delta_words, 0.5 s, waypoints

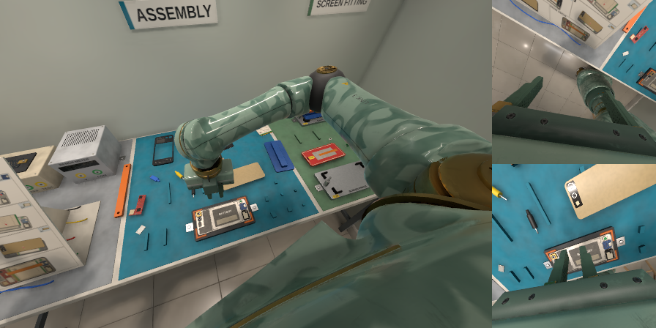R -88 430 237, -1 100 0, 98 1 17, 22. L -443 229 -35, 0 100 1, 83 0 55, 110. Base. Camera 1328, 0 78 63, 100 0 0

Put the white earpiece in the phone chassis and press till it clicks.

R right 170 up 22 away 114 cw 24 close 1 L right 0 tipaway 0 B500500500
